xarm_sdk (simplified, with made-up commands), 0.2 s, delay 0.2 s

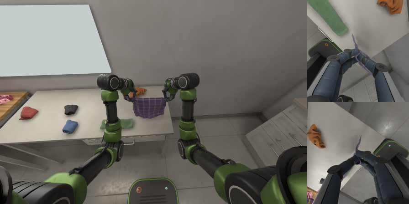R 586 -113 1094, 16 12 -98, -78 -59 -20, 0, tips 0 -4 146, 12 4 147, -12 5 148. L 591 106 1095, 16 -12 -98, 76 -62 20, 0, tips 0 4 146, 12 -5 146, -12 -4 148. Base. Head -3 49. Camera 113 -4 1600, 66 -3 -75, -5 -100 0
right.set_servo_cartesian([586.2, -113.4, 1093.7, -168.3, 0.2, -53.2])
right.set_gripper_position(0)
right.move_thumb(0.0, -4.0, 145.7)
right.move_index(11.5, 3.6, 146.7)
right.move_middle(-11.5, 5.4, 147.9)
left.set_servo_cartesian([591.2, 106.3, 1095.4, 168.4, -0.2, 50.9])
left.set_gripper_position(0)
left.move_thumb(0.0, 4.3, 146.0)
left.move_index(11.5, -4.7, 146.1)
left.move_middle(-11.5, -4.2, 147.8)
base.move(0.0, 0.0, 0.0)
head.move(-2.8, 48.7)

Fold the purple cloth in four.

right.set_servo_cartesian([593.4, -116.2, 1057.2, -170.8, 0.0, -52.7])
right.move_thumb(0.0, 9.7, 138.5)
right.move_index(11.5, -7.0, 141.7)
right.move_middle(-11.5, -6.9, 142.0)
left.set_servo_cartesian([598.6, 109.0, 1057.5, 170.7, -0.1, 50.6])
left.move_thumb(0.0, -10.8, 137.7)
left.move_index(11.5, 4.8, 141.2)
left.move_middle(-11.5, 9.4, 141.2)
base.move(-0.1, 0.1, 0.0)
head.move(-2.9, 48.8)
